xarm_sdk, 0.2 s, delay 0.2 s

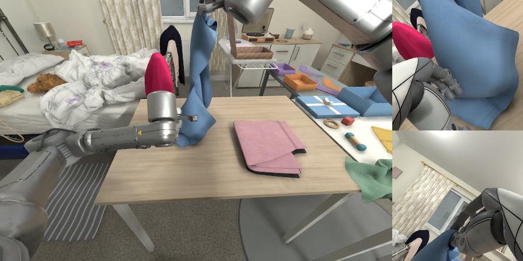R 737 87 1233, 75 34 -57, 52 24 82, 0, tips 19 51 132, 24 67 134, 5 56 138, -11 57 132. L 598 168 844, 8 2 -100, -98 -17 -9, 53, tips 13 -16 134, 25 -86 135, 6 -86 135, -11 -86 131. Base. Camera 140 15 1256, 75 13 -65, 16 -99 0
right.set_servo_cartesian([737.3, 87.0, 1233.2, 124.9, 0.1, 114.8])
right.set_gripper_position(0)
right.move_thumb(18.8, 51.2, 132.1)
right.move_index(24.2, 67.2, 133.8)
right.move_middle(5.2, 55.7, 137.6)
right.move_ring(-11.1, 56.9, 131.6)
left.set_servo_cartesian([597.6, 168.1, 843.8, -175.1, 0.1, -80.1])
left.set_gripper_position(437)
left.move_thumb(13.0, -16.2, 133.8)
left.move_index(24.7, -85.8, 135.4)
left.move_middle(6.3, -85.8, 135.4)
left.move_ring(-11.2, -86.3, 131.3)
base.move(0.0, 0.0, 0.0)

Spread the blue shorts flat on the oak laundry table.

right.set_servo_cartesian([737.1, 86.9, 1233.7, 124.8, 0.1, 114.8])
right.move_thumb(21.9, 79.4, 115.8)
right.move_index(22.8, 55.3, 129.6)
right.move_middle(5.7, 40.5, 129.5)
left.set_servo_cartesian([601.7, 162.3, 817.2, -175.1, 0.1, -81.1])
left.move_thumb(13.2, -16.4, 133.8)
left.move_index(24.7, -86.0, 135.5)
left.move_middle(6.4, -86.0, 135.3)
left.move_ring(-11.2, -86.5, 131.3)
